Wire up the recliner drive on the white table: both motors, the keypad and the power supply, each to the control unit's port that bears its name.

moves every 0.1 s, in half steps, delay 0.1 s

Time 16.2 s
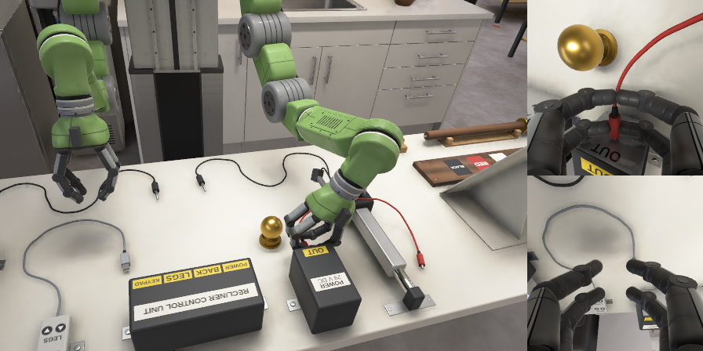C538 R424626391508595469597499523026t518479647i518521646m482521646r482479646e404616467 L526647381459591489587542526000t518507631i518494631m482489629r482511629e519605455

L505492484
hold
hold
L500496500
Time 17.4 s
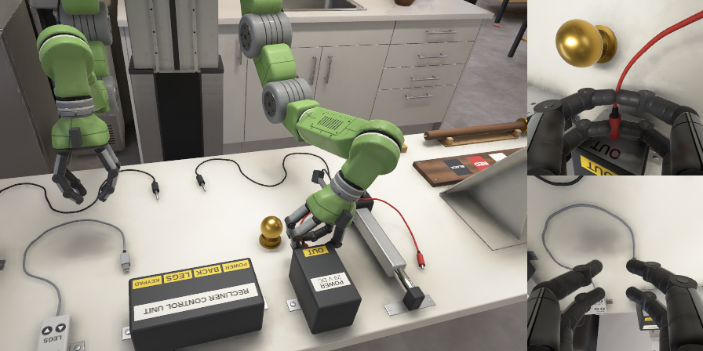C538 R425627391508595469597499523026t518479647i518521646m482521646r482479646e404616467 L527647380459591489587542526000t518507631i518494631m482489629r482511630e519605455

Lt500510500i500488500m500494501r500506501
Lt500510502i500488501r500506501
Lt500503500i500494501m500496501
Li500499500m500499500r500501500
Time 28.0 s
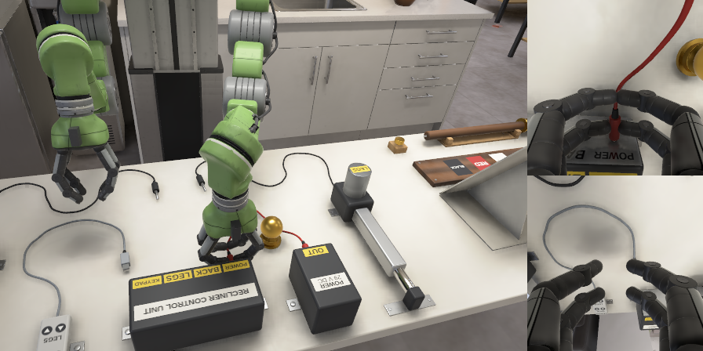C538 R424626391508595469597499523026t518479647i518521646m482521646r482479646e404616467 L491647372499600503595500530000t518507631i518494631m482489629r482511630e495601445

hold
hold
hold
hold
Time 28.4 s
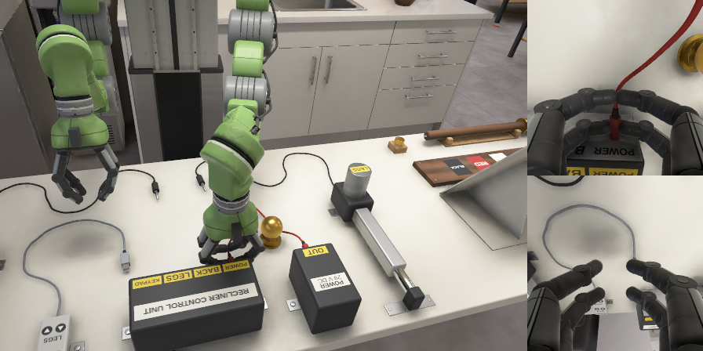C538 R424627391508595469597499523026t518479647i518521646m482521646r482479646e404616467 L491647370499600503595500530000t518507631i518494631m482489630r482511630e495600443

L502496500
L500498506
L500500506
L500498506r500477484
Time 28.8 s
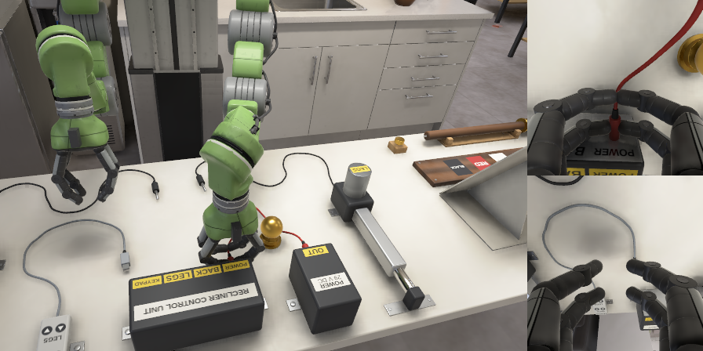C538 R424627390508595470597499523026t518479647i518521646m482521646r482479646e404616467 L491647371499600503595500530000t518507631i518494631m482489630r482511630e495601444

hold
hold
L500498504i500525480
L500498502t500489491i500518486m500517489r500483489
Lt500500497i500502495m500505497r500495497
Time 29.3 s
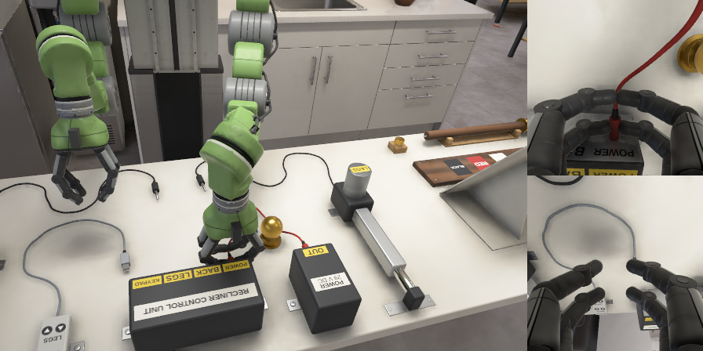C538 R424627390508595470597499523026t518479647i518521646m482521646r482479646e404616467 L491647371500600503596500530000t518507631i518494631m482489630r482511630e495601445

Lt500508499i500491499m500496500r500504500
Lt500509500i500488500m500494501r500506501
Lt500509501i500488501m500494501r500506501
Lt500503501i500494501
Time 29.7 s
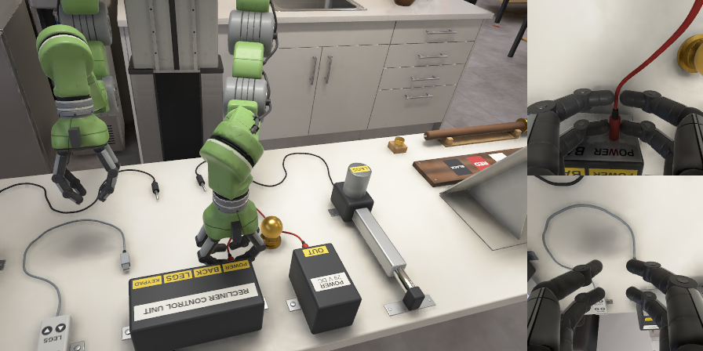C538 R424627391508595469597499523026t518479647i518521646m482521646r482479646e404616467 L491647371499600503595500530009t518514630i518489630m482486630r482514630e495601444

Li500499500m500499500r500501500
hold
Lm500501500
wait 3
R513512491504500500500 L500474506
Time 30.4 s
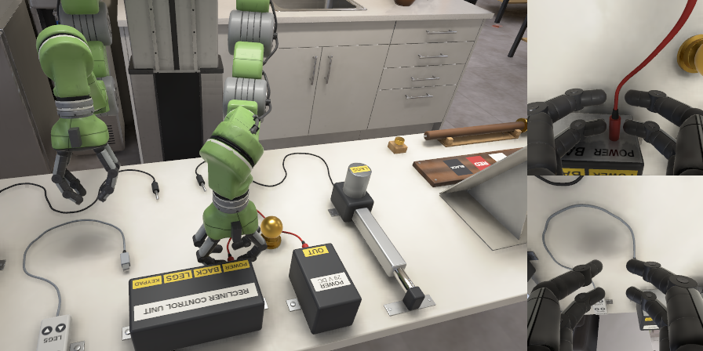C538 R424627391508595470597499523026t518479647i518521646m482521646r482479646e404616467 L491647371499600503595500530017t518517631i518483630m482483631r482517630e495601444

R525528475508500500500e511496475 L501450514496500500500e500496498
R540544460516500505500 L512438529486500499500
R547554453524500507500 L526440545476500499500t500503500i500497500m500497500r500503500
R546548457530500508500 L536448564470500498500t500509500i500491500m500491500r500508500
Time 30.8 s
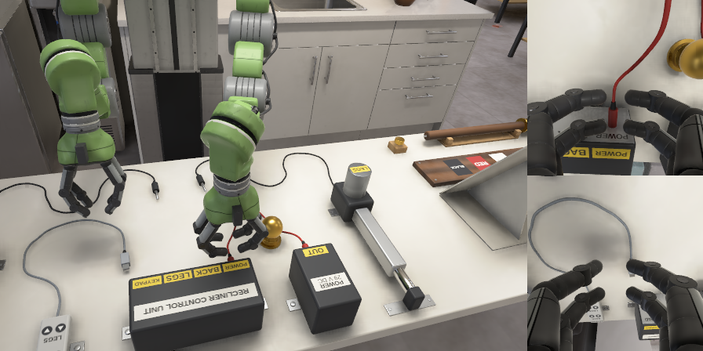C538 R429633386507597476597499523026t518479647i518521646m482521646r482479646e406615462 L492639373500600498595501530017t518517631i518483630m482483631r482517630e495602447

R538538464530500508500 L546456577468500496500t500511500i500489500m500489500r500511500
R527526475522500507500 L553460587472500496500
R517516485516500505500 L555460589478500495500
R506506494 L555462587486500495500
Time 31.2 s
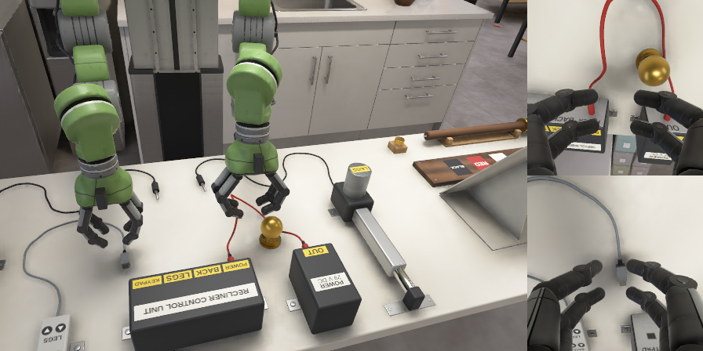C538 R437642378501600496597500523026t518479647i518521646m482521646r482479646e412609447 L501629387501597475596506529037t518527631i518474631m482474631r482526631e498611467

L552464581494498494500
L541470562
L526480543
L513490523502500498500
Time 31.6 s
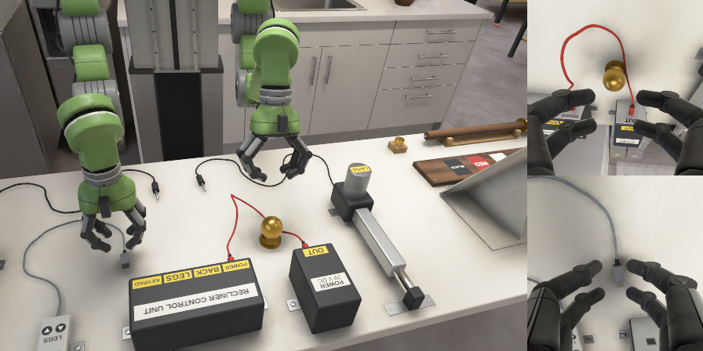C538 R438643377500600500597500523026t518479647i518521646m482521646r482479646e413608445 L512621403505595468596505529040t518528631i518472631m482472631r482528631e500611482

L506498508
hold
hold
R500506506500494500500
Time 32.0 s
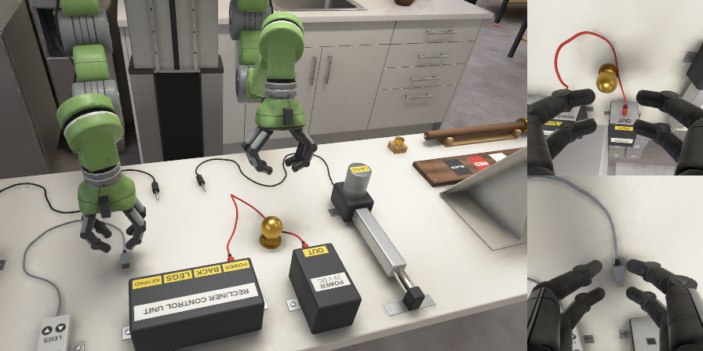C538 R438643377500600500597500523026t518479647i518521646m482521646r482479646e413608445 L514620406505595469596504529040t518528631i518472631m482472631r482528631e500610484

R501516510500488500500
R501522510500486500500e497508510
R502526508500486500500e497508510
R502528506e497508510
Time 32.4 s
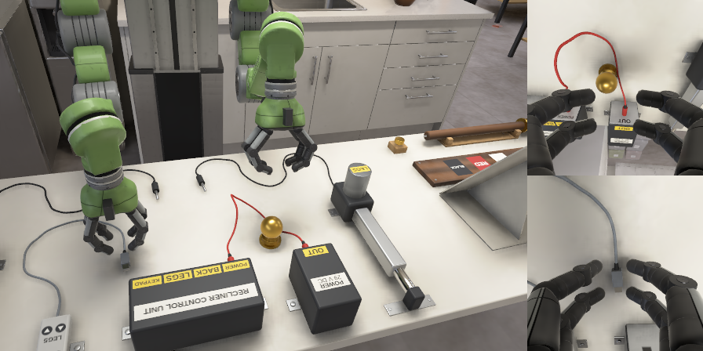C538 R438646378500600500595500530026t518479647i518521646m482521646r482479646e413610446 L514620406505595469596504529040t518528631i518472631m482472631r482528631e500610484

R500528504500496500500
R500526502
R500522502
R500512504
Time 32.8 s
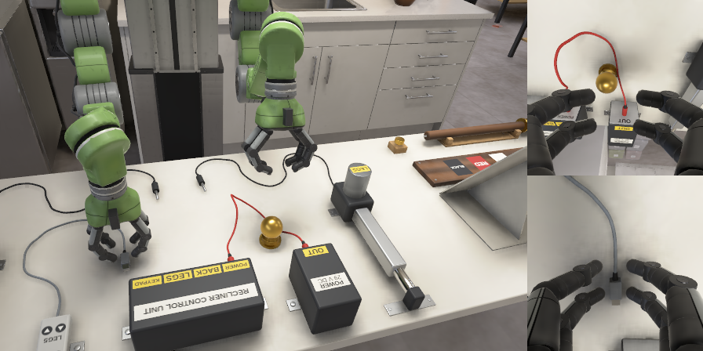C538 R439652379500600500594500534026t518479647i518521646m482521646r482479646e412611448 L514620406505595469596504529040t518528631i518472631m482472631r482528631e500610484

hold
hold
Rt500503500i500498500m500498500r500502500
Rt500505500i500496500m500496500r500504500
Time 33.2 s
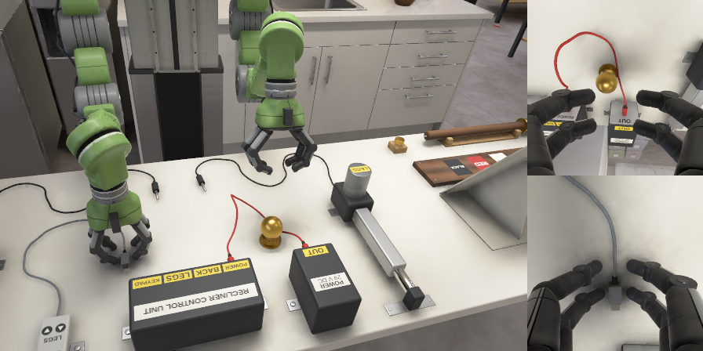C538 R439654379500600500594500534026t518479647i518521646m482521646r482479646e412612448 L514620406505595469596504529040t518528631i518472631m482472631r482528631e500610484

Rt500505500i500496500m500496500r500504500
Rt500505500i500496500m500496500r500505500
R500500502t500505500i500495500m500496500r500505500
Rt500505500m500496500
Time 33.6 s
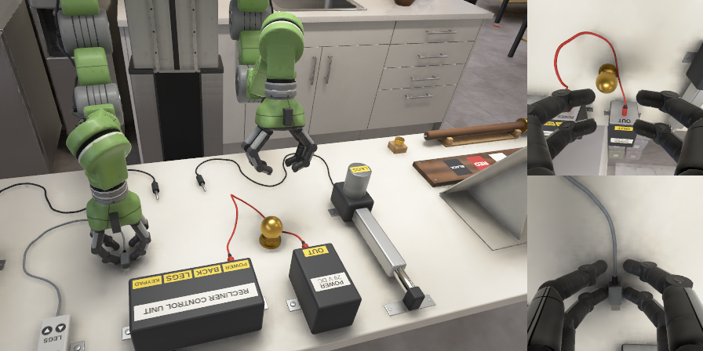C538 R439654379500600500594500534015t518485647i518516646m482516646r482484646e412612448 L514620406505595469596504529040t518528631i518472631m482472631r482528631e500610484

Rt500505500i500495500m500495500r500505500
Rt500505500i500495500m500501500r500499500
Rt500505500i500495500m500501500r500500499
Rt500505500i500495500
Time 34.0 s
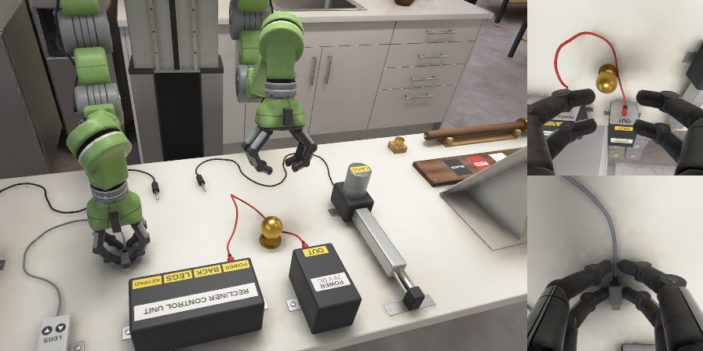C538 R439654379500600500594500534003t518491647i518511647m482515647r482485647e412612448 L514620406505595469596504529040t518528631i518472631m482472631r482528631e500610484

Rt500504500i500495500
Rt500506500i500495500
Rt500507499i500494499r500499500
Rt500506499i500493499
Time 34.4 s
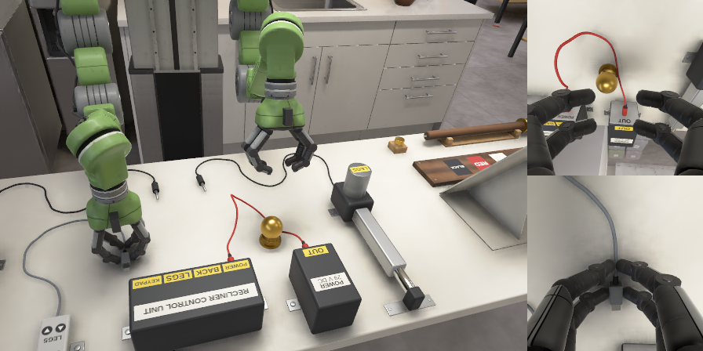C538 R439653379500600500594500534000t518494648i518509648m482516647r482485646e412612448 L514620406505595469596504529040t518528631i518472631m482472631r482528631e500610484

R500502502t500508496i500490495m500492497r500506498
Rt500518490i500475487m500477490r500522491
Rt500527482i500463475m500465480r500534481
Rt500530480i500459471m500463477r500537478
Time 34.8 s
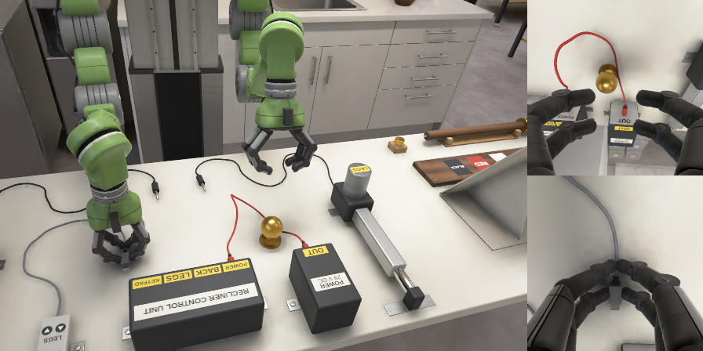C538 R439654379500600500594500534000t518496648i518508648m482513646r482487646e412612448 L514620406505595469596504529040t518528631i518472631m482472631r482528631e500610484

R498498502r500536478
R498476502
R500454502
R500446502
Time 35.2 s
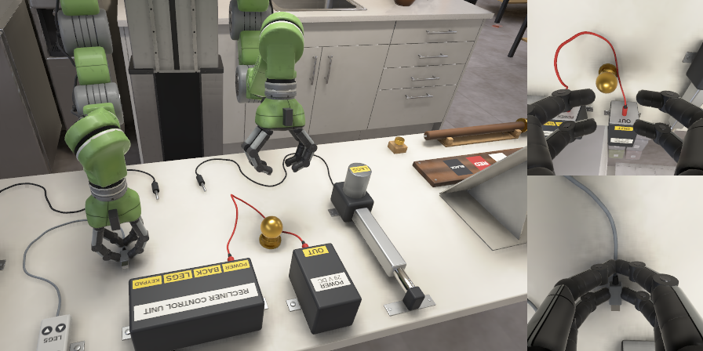C538 R439650379500600500594500534000t518497647i518505646m482513646r482487645e412612448 L514620406505595469596504529040t518528631i518472631m482472631r482528631e500610484

R500454502
R500472502
R500488500
hold
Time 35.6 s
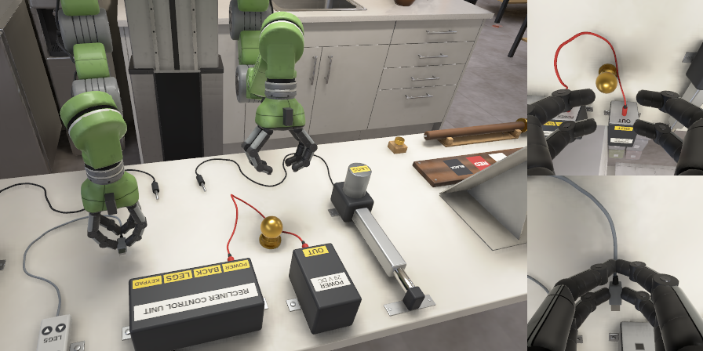C538 R439643379500600500594500534000t518496647i518506647m482513646r482487645e413608447 L514620406505595469596504529040t518528631i518472631m482472631r482528631e500610484

hold
hold
hold
hold
R514498493496502498500e504498494
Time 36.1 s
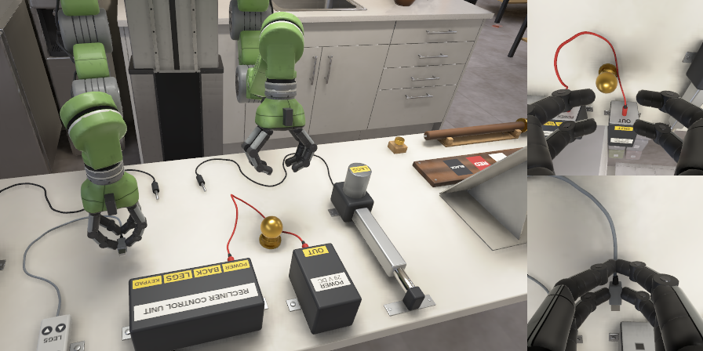C538 R439643379500600500594500534000t519496647i518506647m482513646r482487645e413607446 L514620406505595469596504529040t518528631i518472631m482472631r482528631e500610484

R531498480492502496500e513494489
R548498467494504498500e524486471
R556498459500506500500
R552498465506504502500
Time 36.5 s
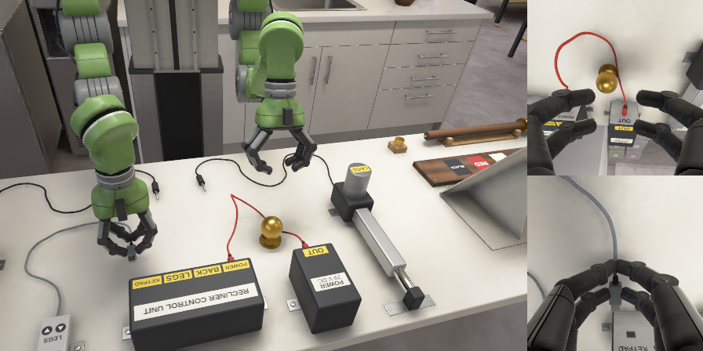C538 R446643374501600497595500531000t519496647i518506647m482513646r482487645e416606444 L514620406506595469596504529040t518528631i518472631m482472631r482528631e500610484

R535496476508502502500
R517496489
R504496498
hold
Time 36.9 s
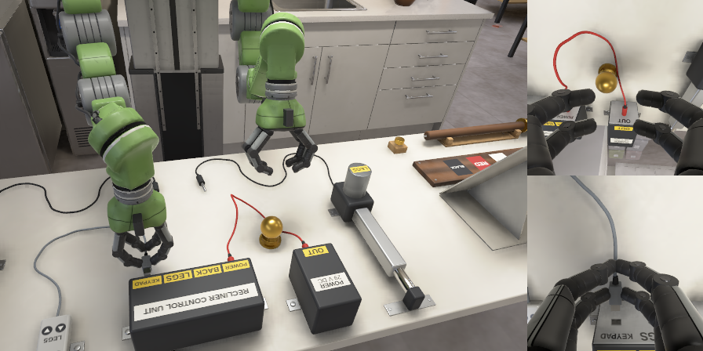C538 R453643369499600502595500530000t519496647i518506647m482513646r482487645e421601435 L514620406505595469596504529040t518528631i518472631m482472631r482528631e500610484

hold
hold
hold
hold
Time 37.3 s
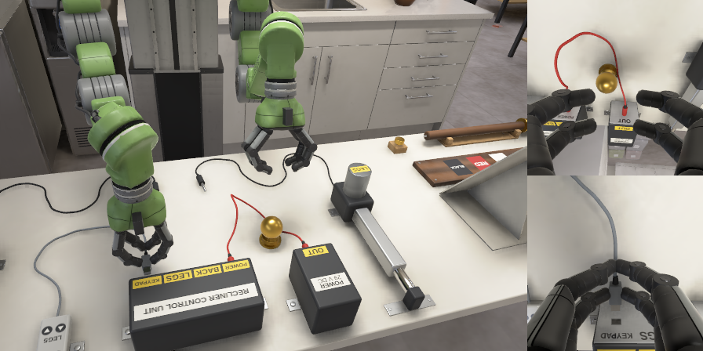C538 R453643369500600501595500530000t519496647i518506647m482513646r482487645e421601435 L514620406505595469596504529040t518528631i518472631m482472631r482528631e500610484

R503500490502502500500
R507500478
R507500476
R505500482
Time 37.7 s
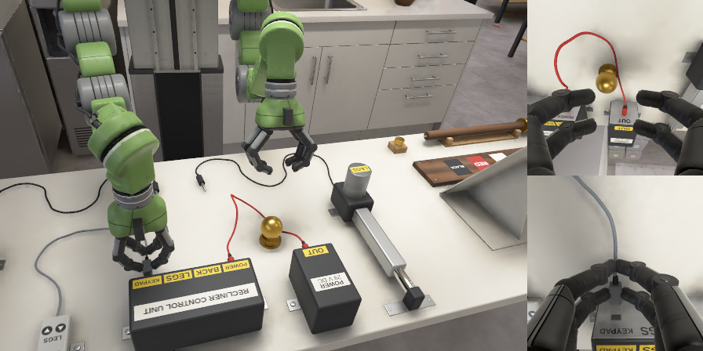C538 R454643366499600503596500529000t519496647i518506647m482513646r482487645e422599433 L514620406505595469596504529040t518528631i518472631m482472631r482528631e500610484

R505498484
R505496484
R503496486
R503496484
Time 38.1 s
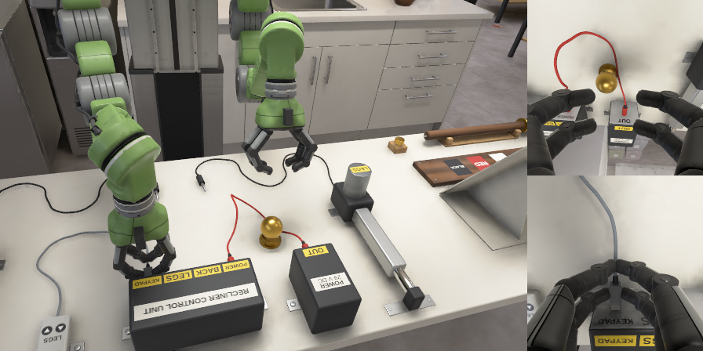C538 R455643362499600503596500529000t519496647i518506647m482513646r482487645e424597429 L514620406505595469596504529040t518528631i518472631m482472631r482528631e500610484

R505496480
R505494478
R503494480
hold
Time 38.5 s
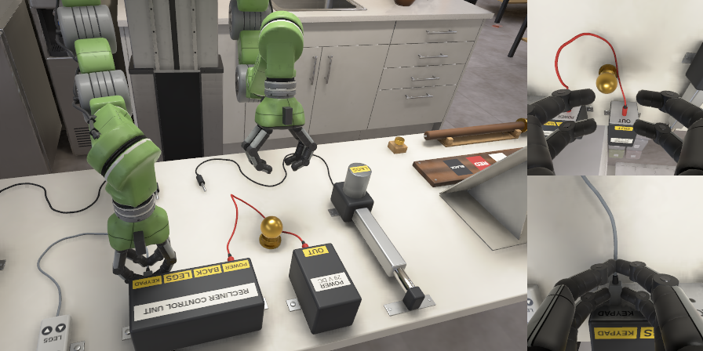C538 R456643360499600504596500529000t519496647i518506647m482513646r482487645e425595426 L514620406505595469596504529040t518528631i518472631m482472631r482528631e500610484

hold
R498498498
R498500504
R498500504
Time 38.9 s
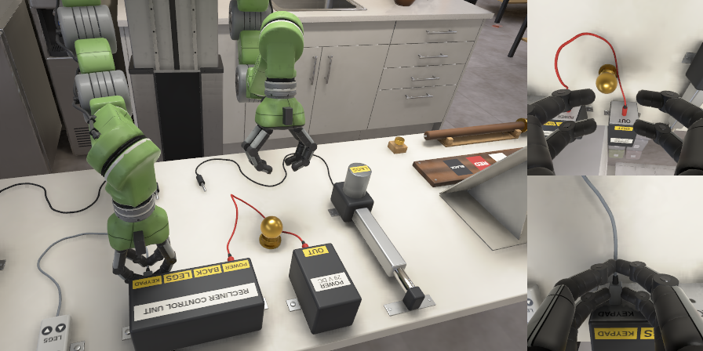C538 R456643360499600503596500529000t519496647i518506647m482513646r482487645e425595427 L514620406505595469596504529040t518528631i518472631m482472631r482528631e500610484

R498500504
hold
hold
R500500500i500462473
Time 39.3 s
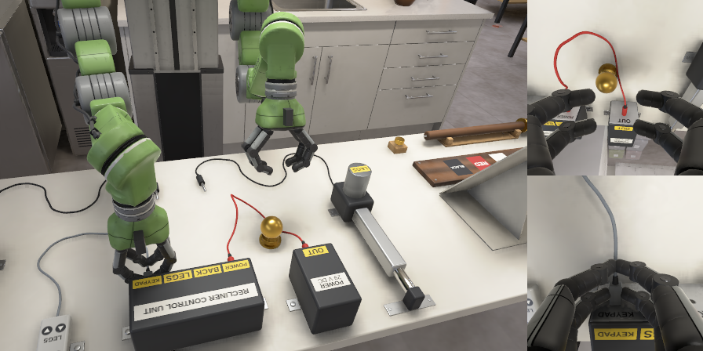C538 R456643360500600502596500529000t519496647i518506647m482513646r482487645e424596428 L514620406505595469596504529040t518528631i518472631m482472631r482528631e500610484

Rt500519487i500473482m500473485r500527486
Rt500499496i500495495m500491496r500508496
Rt500485500i500512500m500505501r500495501
Rt500483500i500515501m500508501r500493501
Rt500487501i500516502m500508501r500492501
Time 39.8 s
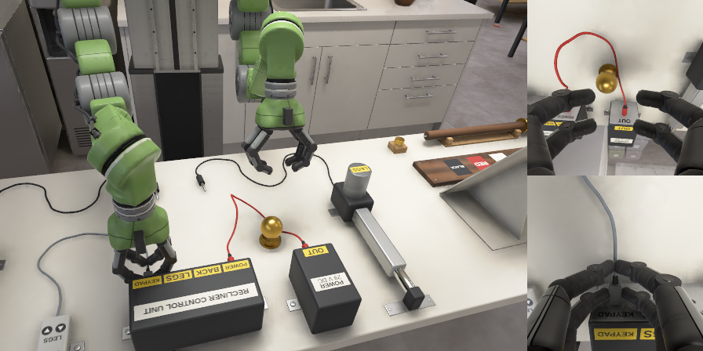C538 R456643360500600502596500529000t519492646i518506645m482514646r482486645e424596427 L514620406505595469596504529040t518528631i518472631m482472631r482528631e500610484

Rt500495500i500508501r500495501
Ri500502500m500501500r500498500
Rr500501500
Rr500501500
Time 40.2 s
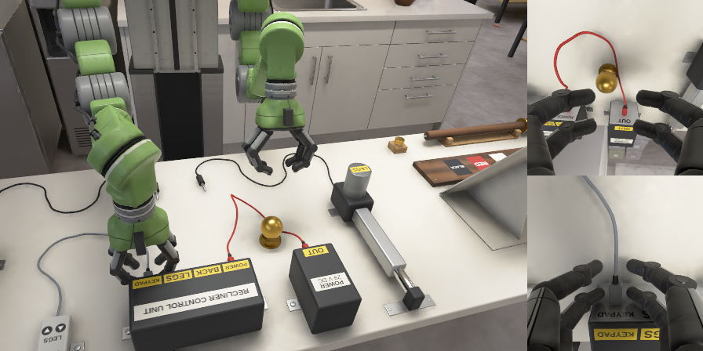C538 R456643360499600502596500529025t519479646i518521647m482521647r482479647e424596427 L514620406505595469596504529040t518528631i518472631m482472631r482528631e500610484

R498486504
R498464508
R500454530494500496500
R503458562484498491500
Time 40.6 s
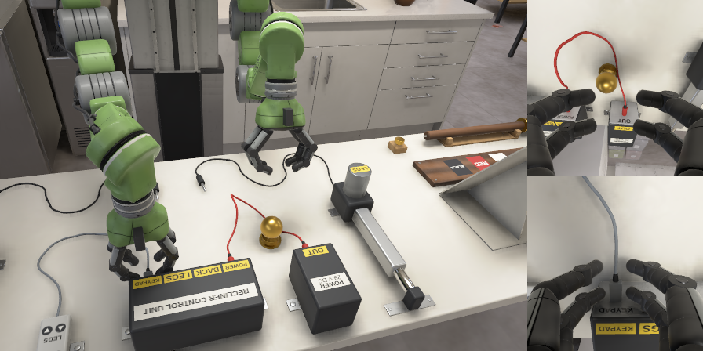C538 R456640360500600502596500529025t519479646i518520647m482521647r482480647e424595428 L514620406505595469596504529040t518528631i518472631m482472631r482528631e500610484

R507476591479498489500i500501500m500501500r500499500
R510494607477498487500
R512510613479496487500
R512514613485496487500
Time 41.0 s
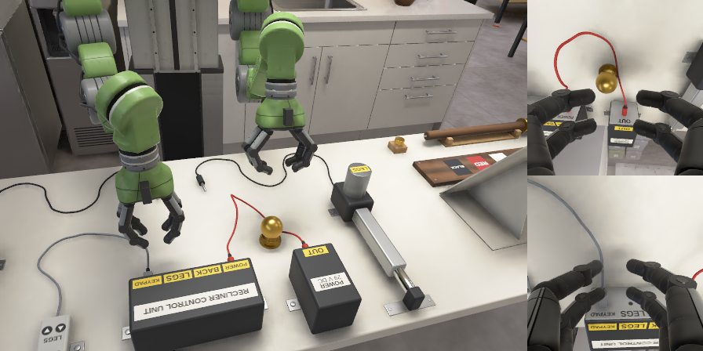C538 R457634376508599487595496531025t519479646i518521647m482521647r482479647e419606445 L514620406505595469596504529040t518528631i518472631m482472631r482528631e500610484

R512516611493496490500
R514516611498498494500
R514516611504498496500
R514516613508496500500
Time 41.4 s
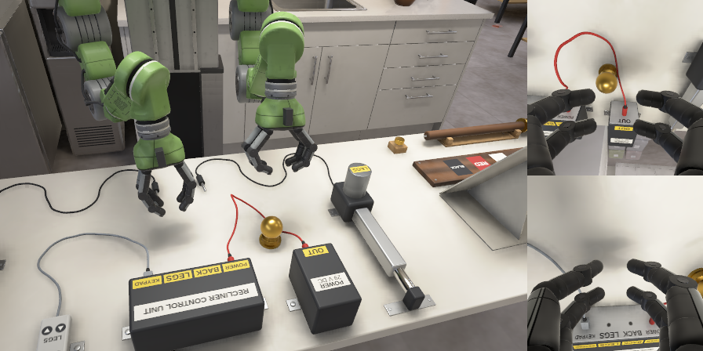C538 R460637399515597479594492533026t519479646i518521647m482521647r482479647e411616466 L514620406505595469596504529040t518528631i518472631m482472631r482528631e500610484

R514514611510496505500
R516514611514496509500e476488537 Le500502500
R516514607517498513500
R514514603521498517500
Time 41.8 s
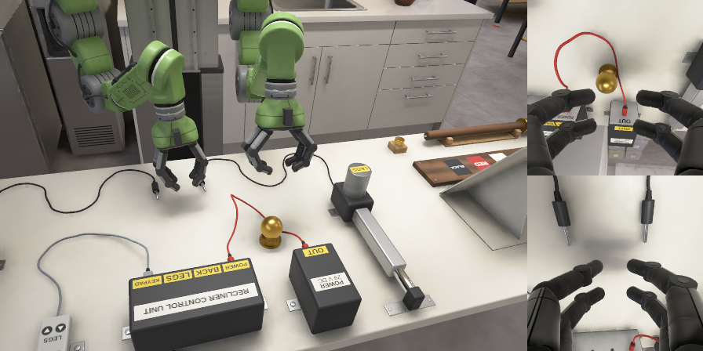C538 R463640422513598485593493535026t519479646i518521647m482521647r482479647e405616477 L514620406505595469596504529040t518528631i518472631m482472631r482528631e500610484

R513514587519498517500
R510510565515498513500
R504506542512498509500
hold
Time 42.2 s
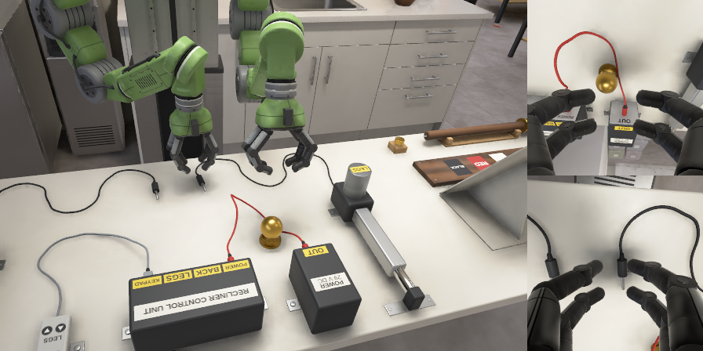C538 R466643440502600497594499535026t519479646i518521647m482521647r482479647e404610479 L514620406505595469596504529040t518528631i518472631m482472631r482528631e500610483

hold
R500500502
hold
R502508502500498500500
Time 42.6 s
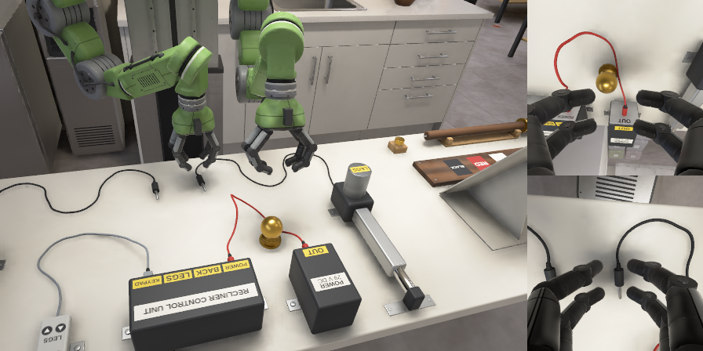C538 R466643443500600500593500536026t519479646i518521647m482521647r482479647e404608479 L514620406505595469596504529040t518528631i518472631m482472631r482528631e500610483

R506524504500496500500
R506534504500494500500
R504536504
R502532502500498498500
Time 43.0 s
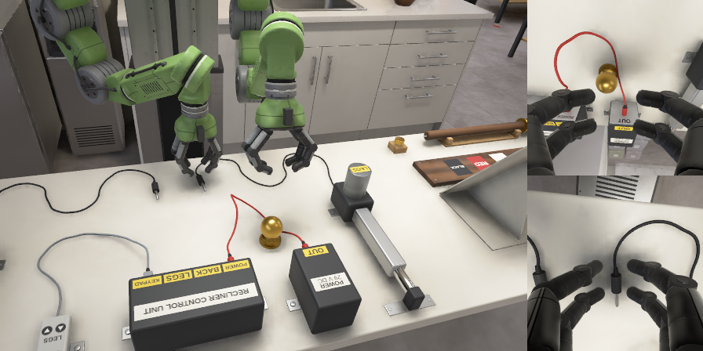C538 R467648443500600500592500539026t519479646i518521647m482521647r482479647e404612479 L514620406505595469596504529040t518528631i518472631m482472631r482528631e500610483

R500528502
R500520502
R500510502
R498502502
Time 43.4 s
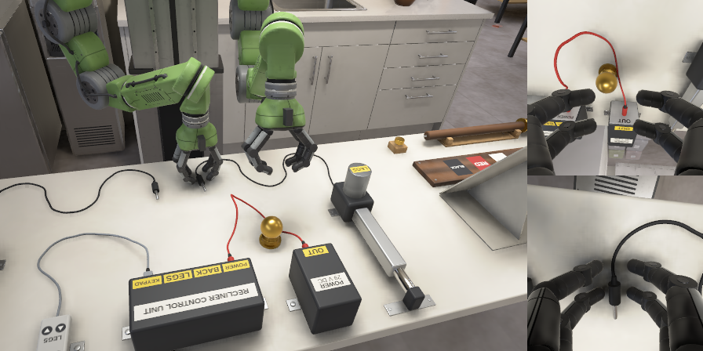C538 R467654443500600500592500539026t519479646i518521647m482521647r482479647e404615479 L514620406505595469596504529040t518528631i518472631m482472631r482528631e500610483

hold
Rt500505500i500495500m500495500r500505500
hold
Rt500505500i500495500m500495500
Rt500505500i500495500m500495500r500505500
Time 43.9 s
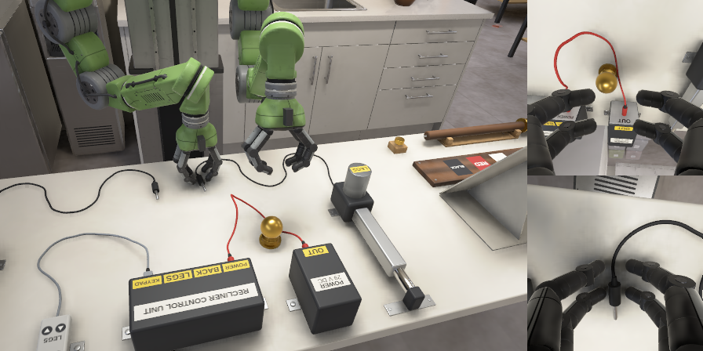C538 R467654443501600500592499539019t519483646i518519647m482519647r482482647e404616479 L514620406505595469596504529040t518528631i518472631m482472631r482528631e500610483

Rt500505500i500495500m500495500r500505500
Rt500505500i500495500m500495500r500505500
Rt500505500i500495500m500499500r500500499
Rt500505500i500495500r500500499
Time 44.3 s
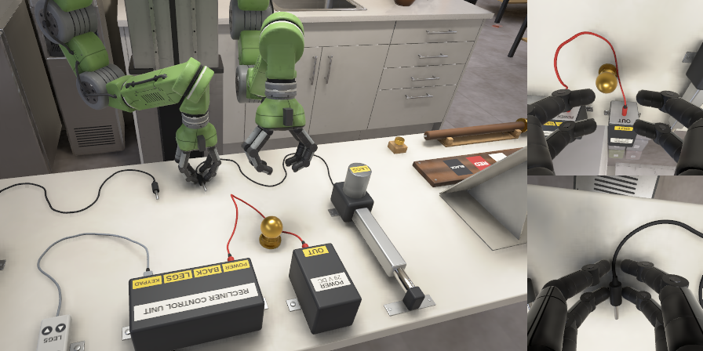C538 R467654443501600500592499539008t519489646i518513647m482515647r482486647e404616479 L514620406505595469596504529040t518528631i518472631m482472631r482528631e500610483

Rt500505500i500495500
Rt500505500i500495500
Rt500505500i500494500r500499500
Rt500506499i500494499
